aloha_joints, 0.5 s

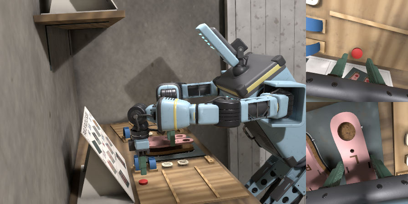R joints 122 5 -83 85 88 -97 81, 498 44 64, 0 1 -100, 1 100 1, 66. L joints 129 35 -95 55 95 -91 20, 668 342 67, 0 0 -100, 0 100 0, 46. Torso joints 305. Base. Camera 793 1574 559, -14 -97 -19, -99 16 -6
[2.256, 0.611, -1.655, 0.961, 1.653, -1.594, 0.346, 0.42, 2.132, 0.091, -1.440, 1.489, 1.537, -1.689, 1.408, 0.60, 0.305, 0.000, 0.000, 0.000]

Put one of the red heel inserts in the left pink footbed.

[2.192, 0.611, -1.650, 0.962, 1.628, -1.539, 0.348, 0.42, 2.110, 0.095, -1.453, 1.492, 1.516, -1.672, 1.412, 0.52, 0.305, 0.000, 0.000, 0.000]
